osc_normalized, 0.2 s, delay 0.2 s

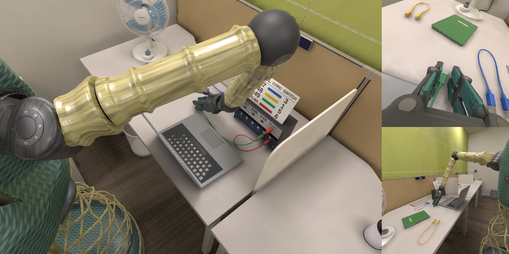R 652 -443 31, 43 63 -64, 82 -57 0, 22. Base. Camera -178 -601 895, 61 15 -78, 25 -97 1

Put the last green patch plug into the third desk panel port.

[0.000, -0.001, -0.010, 0.000, 0.000, 0.000, 0.60, 0.000, 0.000, 0.000]
